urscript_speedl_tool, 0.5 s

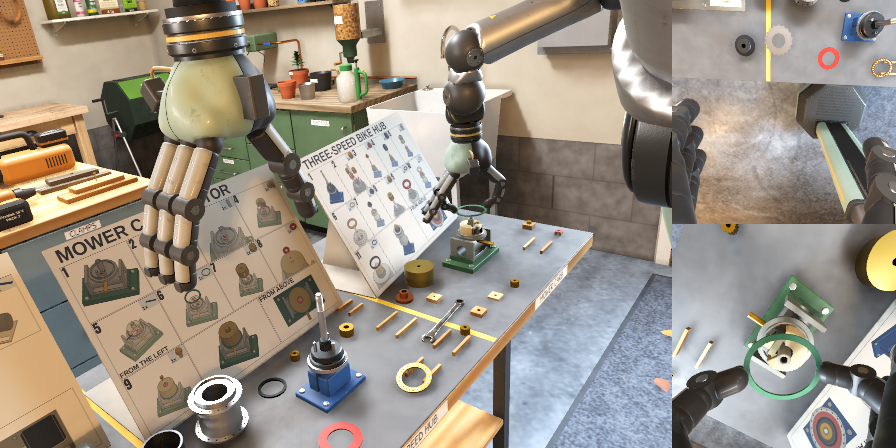R 229 421 1013, 4 100 0, -100 4 2, 51, tips 0 -36 132, 23 91 139, 0 33 133, -23 87 141. L -100 175 425, 0 100 -1, 68 0 73, 126, tips 0 76 145, 23 -74 147, 0 -74 147, -23 -74 147. Base. Camera 535, -4 39 92, 99 11 0

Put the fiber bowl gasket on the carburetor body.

speedl(in_tool([-0.002, -0.001, 0.002, 0.00, -0.01, 0.00]), a=5) # right
rq_move(182) # right
set_thumb([0.000, 0.000, 0.000]) # right
set_index([0.000, 0.000, 0.000]) # right
set_middle([0.000, 0.000, 0.000]) # right
set_ring([0.000, 0.000, 0.000]) # right
speedl(in_tool([0.000, 0.000, 0.000, 0.00, 0.00, 0.00]), a=5) # left
rq_move(0) # left
set_thumb([0.000, 0.000, 0.000]) # left
set_index([0.000, 0.000, 0.000]) # left
set_middle([0.000, 0.000, 0.000]) # left
set_ring([0.000, 0.000, 0.000]) # left
set_base([0.000, 0.000, 0.000])
